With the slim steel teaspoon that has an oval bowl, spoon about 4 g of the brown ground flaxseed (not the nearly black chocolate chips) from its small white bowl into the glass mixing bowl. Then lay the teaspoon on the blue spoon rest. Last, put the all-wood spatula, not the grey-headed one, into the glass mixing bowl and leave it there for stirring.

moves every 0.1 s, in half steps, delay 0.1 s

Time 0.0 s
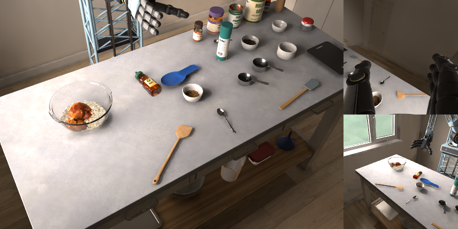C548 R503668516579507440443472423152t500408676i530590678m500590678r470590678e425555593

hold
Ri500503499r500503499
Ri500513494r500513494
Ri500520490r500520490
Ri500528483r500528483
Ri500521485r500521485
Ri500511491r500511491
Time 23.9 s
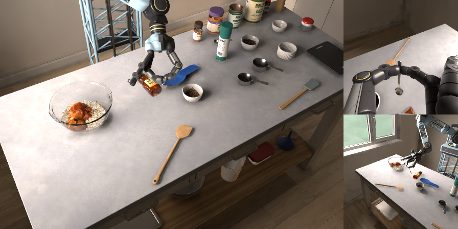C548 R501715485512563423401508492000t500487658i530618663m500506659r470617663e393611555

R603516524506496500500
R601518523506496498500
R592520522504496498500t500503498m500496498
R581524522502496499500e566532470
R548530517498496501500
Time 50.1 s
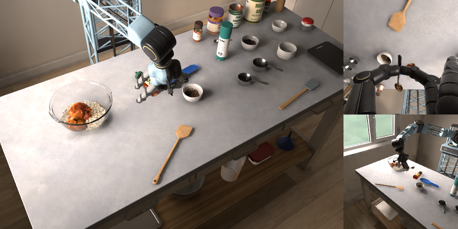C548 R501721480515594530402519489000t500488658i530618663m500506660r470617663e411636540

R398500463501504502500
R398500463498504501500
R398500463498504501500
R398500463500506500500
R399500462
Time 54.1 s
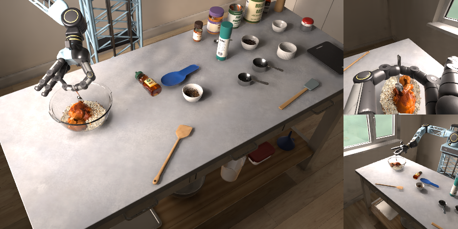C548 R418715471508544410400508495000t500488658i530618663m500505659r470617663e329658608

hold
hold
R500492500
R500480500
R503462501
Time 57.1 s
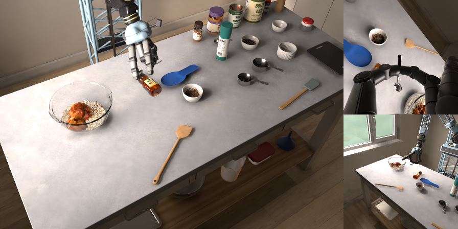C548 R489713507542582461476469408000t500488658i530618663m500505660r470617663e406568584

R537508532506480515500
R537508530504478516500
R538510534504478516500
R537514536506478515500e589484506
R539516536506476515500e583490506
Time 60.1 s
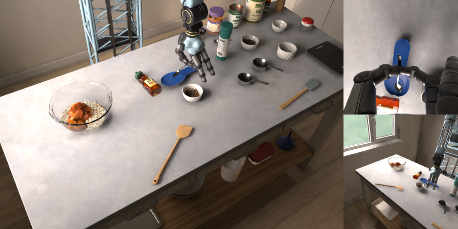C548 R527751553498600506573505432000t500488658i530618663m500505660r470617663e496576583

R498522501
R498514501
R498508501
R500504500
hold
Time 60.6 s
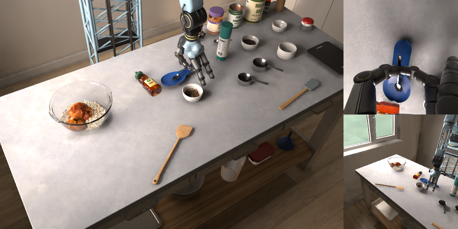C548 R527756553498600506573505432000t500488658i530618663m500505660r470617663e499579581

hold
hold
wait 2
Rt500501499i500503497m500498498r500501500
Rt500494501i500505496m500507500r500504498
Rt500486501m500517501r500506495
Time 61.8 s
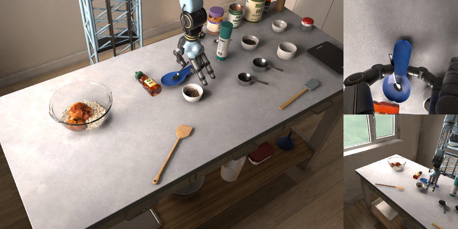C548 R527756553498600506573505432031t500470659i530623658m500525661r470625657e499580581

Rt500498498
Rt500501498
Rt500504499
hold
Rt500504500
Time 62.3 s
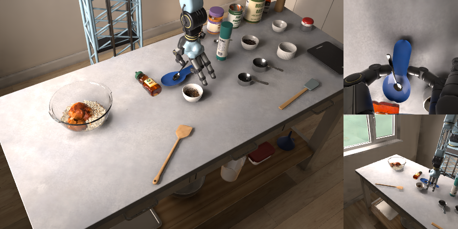C548 R527756553498600506573505432035t500467658i530625657m500526661r470625657e499580581

hold
hold
hold
hold
R502500499501500502500
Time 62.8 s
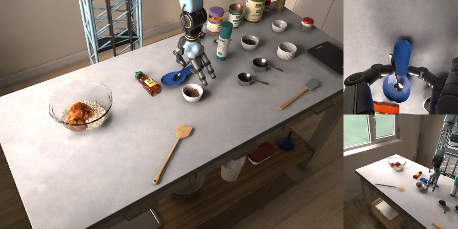C548 R527756553498600506573505432031t500471658i530625657m500526661r470625657e499580581

R503500497
R508498492503500503500
R510496487504500505500
R512494486507500506500
R511496489508500508500
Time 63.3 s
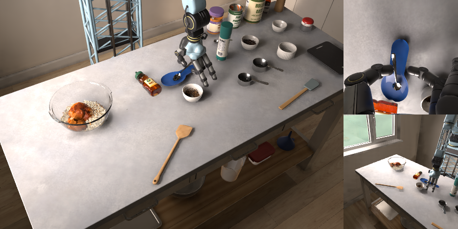C548 R528756551496600508573509432031t500471658i530625657m500526661r470625657e500581580

R508496492508500510500
R504496494512500512500
R503496497513500514500
R501498497513500514500
R502498499508500510500
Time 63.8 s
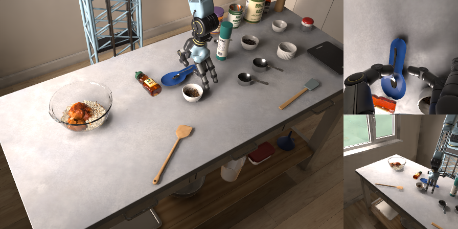C548 R530754550486597518571522433031t500471658i530625657m500526661r470625657e503584579

R502498499505500507500
R500498500503500503500
hold
hold
hold
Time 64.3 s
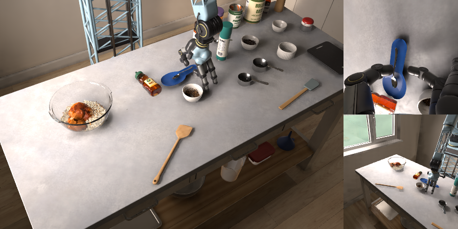C548 R530754550482596522570528434031t500471658i530625657m500526661r470625657e505587578

R498488501497500497500
R498474501495500493500
R498448501489500489500
R496430500485502485500
R495424489481508482500
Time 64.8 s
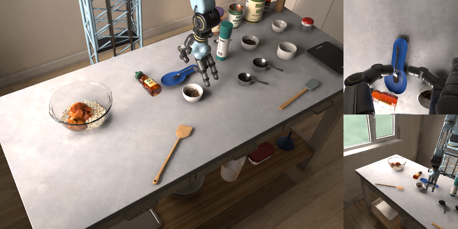C548 R530747549487598516571520433031t500471658i530625657m500526661r470625657e502581581

R489434474481518482500
R487458449483534485500
R484478426486548487500
R482492412486556488500
R480494406486558488500
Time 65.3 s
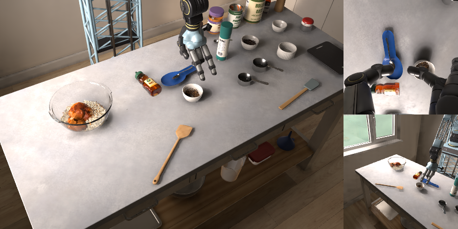C548 R527735537503600502551500414031t500471658i530625657m500526661r470625657e490568588

R481496408486560488500
R481496408486560487500
R482498410484560487500
R481498408485560489500
R483498409485560489500
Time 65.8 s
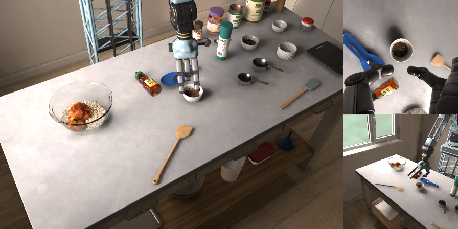C548 R522734513510598486499486401031t500471658i530625657m500526661r470625657e489570584

R483496409485560489500
R482496410485560489500
R483496409485560489500
R484498407485560489500
R484500407485560489500
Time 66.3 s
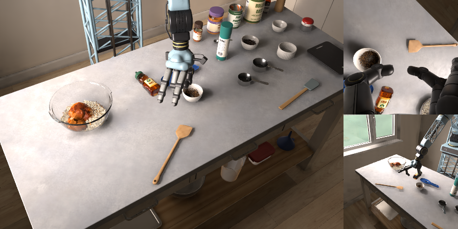C548 R517733489507595469446478419031t500471658i530625657m500526661r470625657e496576582

R483498407485560489500
R483498409483560490500
R485498409483560490500
R487498408485560489500
R484498407485560491500
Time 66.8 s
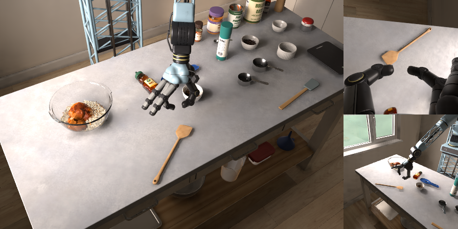C548 R512732465496590456410478462031t500471658i530625656m500526661r470625657e512590581

R484498407485560491500
R487498408484558492500
R486498410484556492500
R485502413485554491500
R487508419485550491500
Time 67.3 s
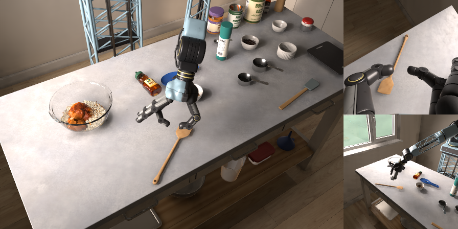C548 R508731441480586452402485515031t500471658i530625656m500526661r470625657e530618578

R490530439489536494500
R493550462492520497500
R495552483496508500500
R496540491
R497520497
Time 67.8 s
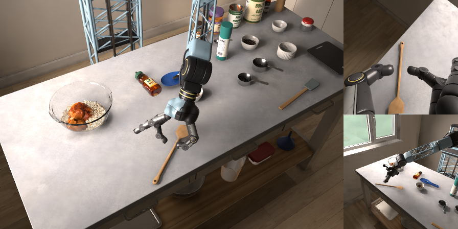C548 R506740429472584453408491538031t500471658i530625656m500526661r470625657e530641571

R498506501
hold
hold
R497508497
R492520490
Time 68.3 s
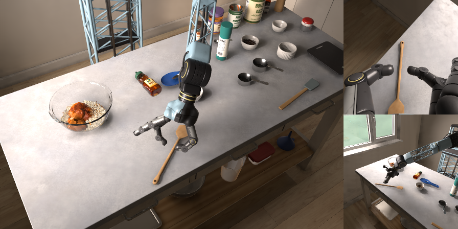C548 R506742429472583452408491538031t500471658i530625656m500526661r470625657e530643570

R486536482500502500500
R481548475500504500500
R478554474500506500500
R479554476
R487552484
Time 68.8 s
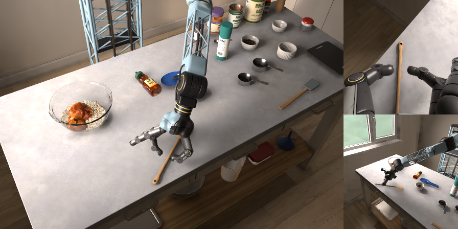C548 R502753424470584454409490541031t500471658i530625656m500526661r470625657e526652565

R493548494499500498500
R499536498
R500524500
R500516500
R501510502
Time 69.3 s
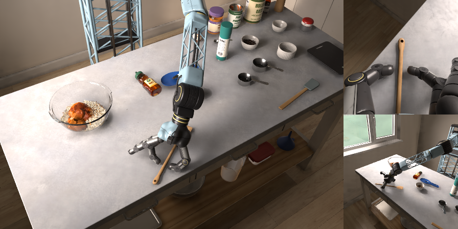C548 R500762422471584454409491541031t500472657i530625656m500526661r470625657e523660562

R499510503
Rt500499501
Rt500499502
hold
Rt500500502m500498500
R499508503t500504501m500494500
R499504503
Rt500504501m500494500
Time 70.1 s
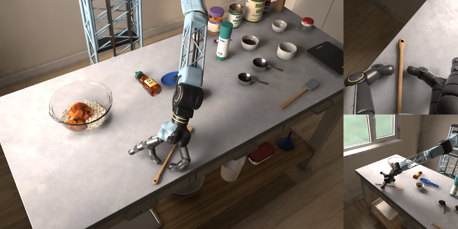C548 R501762422471584453409492541028t500473657i530625656m500524661r470625657e523660562

Rt500503500m500494499
Rt500503500m500494499
Rt500503500m500495500
Rt500504500m500495500
Rt500504500m500495500
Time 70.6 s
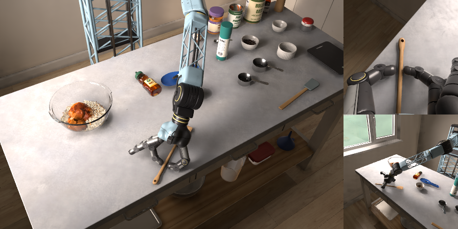C548 R501762422471584453409492541014t500477657i530625656m500515660r470625657e523660562

Rt500504501m500495500
Rt500504501m500495500
Rt500504500m500499500
Rt500502499i500499501m500495497r500499501
Ri500496504r500496503
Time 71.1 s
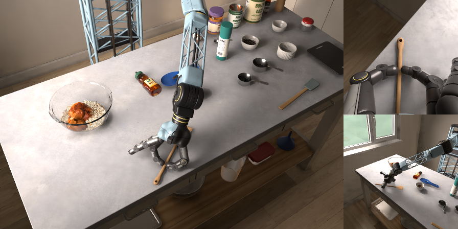C548 R501762423471584453409492541005t500482658i530625656m500510661r470625657e523660562

Rt500503498i500495505m500493496r500495505
Ri500494505r500495505
Rt500504498i500498502m500492496r500493505
Rt500505498i500499501r500497503
Ri500498502m500491496r500497503
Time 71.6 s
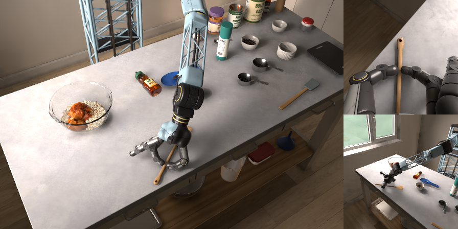C548 R500762423471584454409491541005t500482658i530619662m500510660r470622660e523660562

Rt500506497i500498501m500490495r500493505
R500498500500500500500i500499501r500496503
R500488500t500507497i500499501m500489494
R503472503t500508496i500496503m500488493
R503454507i500498501m500487493r500501499
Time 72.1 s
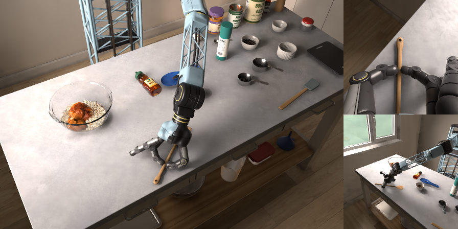C548 R500761423470584454410490541004t500482658i530618663m500509661r470616665e523660562

R506434515t500509495i500499501m500486492r500502498
R509422520i500495503r500500499
R509416522t500510495i500492505m500485491r500499501e523436529
R503414523t500509495i500494504m500486491r500499500e521440528
R491412521e515440524
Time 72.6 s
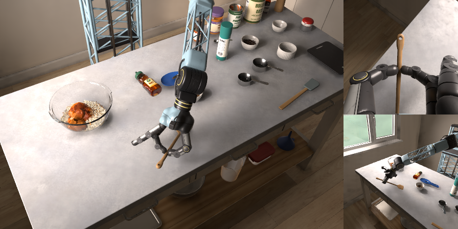C548 R502745426471583453409491541004t500482658i530609670m500509661r470609670e528646567

R481412517t500511494i500504497m500483490r500499500e506438519
R479430513t500512493m500482488r500494504e499446513
R486454508t500513493i500505497m500481488r500492504
R493480503t500511494i500505497m500483490r500493504
Rt500510494i500504497m500485491r500496502
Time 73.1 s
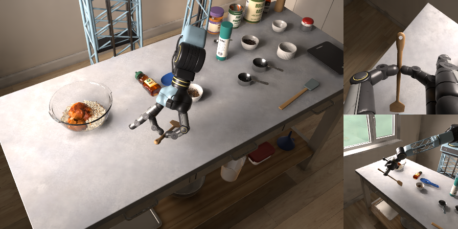C548 R499726430471584453409491541004t500482659i530604673m500509661r470604672e529631572

Rr500495502
Rr500496502
R498498501i500496502r500496502
R490492502502502499500i500495503r500497501
R480484504501504497500i500494503
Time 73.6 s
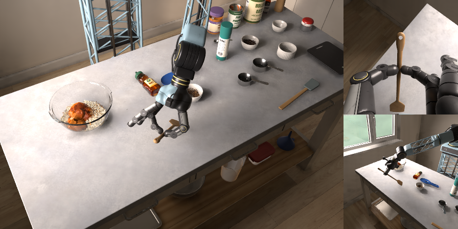C548 R498725431470584454409491541004t500482659i530606671m500509661r470597676e529631572

R461468510503510497500
R445454514502514495500i500496502
R433444515502516495500t500511494i500496502m500484490
R426442516504516494500t500510494i500496502m500485490
R421446518505514496500m500485491
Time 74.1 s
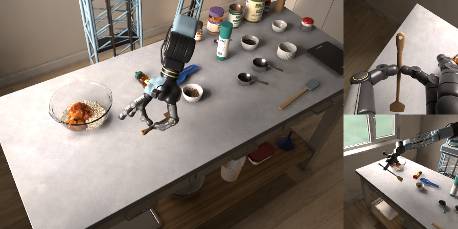C548 R487716433469585458413493549004t500482659i530599675m500509661r470594676e526623572

R417448520503514497500t500511494i500498501m500484490
R411452520503514497500t500510494m500485491
R406456520503512497500
R400466520503512497500i500499500
R401474522503512497500e465472489
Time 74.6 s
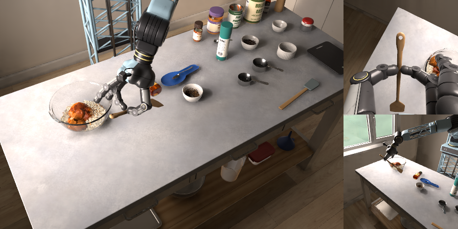C548 R465704438468587463419495559004t500482659i530596676m500509661r470594676e518611571

R401484522503512497500i500499500e463478485
R397492524503512497500e460480482
R395500525503512497500e457482479
R393504525503512497500e456486477
R397508524503512497500
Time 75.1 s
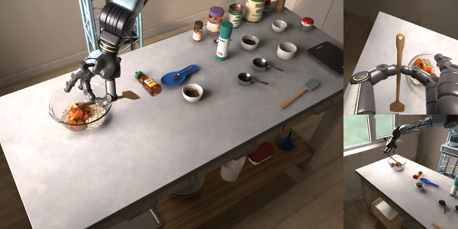C548 R439700445468589469426497567004t500482659i530594676m500509661r470594676e508604567

R398512526503512497500
R398516526503512497500
R398520526503512497500
R402528526502512495500
R407534526502512495500
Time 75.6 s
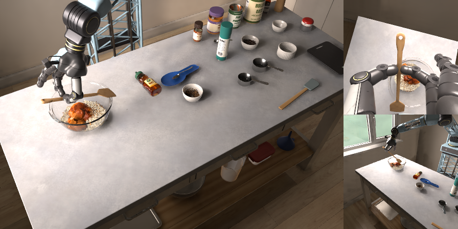C548 R412704451467591474433497575004t500482659i530594676m500509661r470594676e495602561

R419540523501510497500
R437546520501508497500
R462554514t500511494m500484490
R480560509502502499500
R494564507
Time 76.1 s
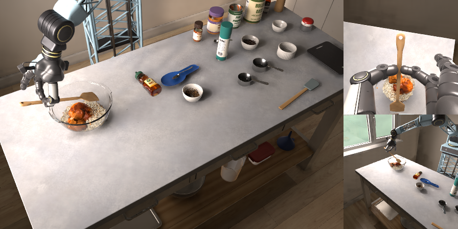C548 R394715456469592478439498579004t500482659i530594676m500509661r470594676e483605554

R502560504t500510494m500485491e503532486
R503546503t500511493m500484490
R503530501t500510494m500485491
Rt500511493m500484490
R499504503t500510494m500485491
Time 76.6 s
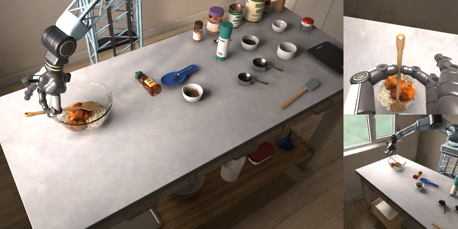C548 R393728457468592479440498580004t500482659i530594676m500509661r470594676e483612550

hold
hold
R500502500
R500506500
R500508500
R500508500
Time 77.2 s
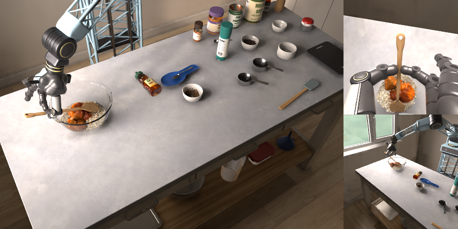C548 R393730458468592478440498580004t500482659i530594676m500509661r470594676e482612550

R500508500
hold
R500502500
hold
hold
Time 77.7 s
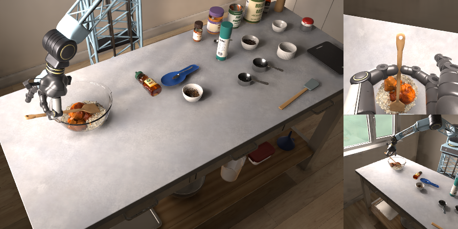C548 R393731457468592478440498580004t500482659i530594676m500509661r470594676e482613550

hold
hold
hold
Rt500508495m500489493
Rt500503499m500496498
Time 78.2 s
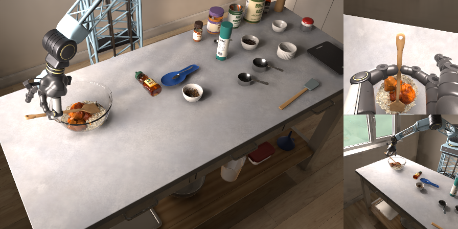C548 R393731458468592478440498580004t500482659i530594676m500509661r470594676e482613550

Rt500499500m500501500
hold
Rt500498500
Rt500497500i500509496m500504500r500509496
Rt500495499i500519490m500508499r500517491
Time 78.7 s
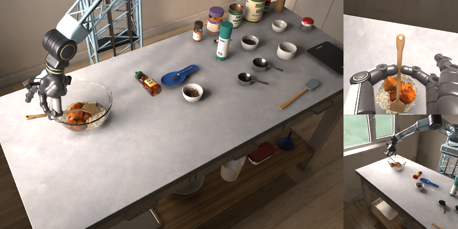C548 R393731458469592478440498580005t500481659i530594676m500510661r470594676e482613550

Rt500493499i500519489m500511499r500517490
Rt500491499i500515490m500511499r500516489
Rt500491500i500511492m500510500r500514490
Rt500495500i500509492r500510492
Rt500498500i500506495r500506495
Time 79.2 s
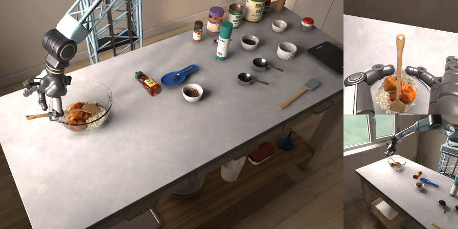C548 R393731458469592478440498580028t500472658i530618663m500523660r470618662e482613550

Rt500501500i500505496r500503497
hold
hold
hold
hold
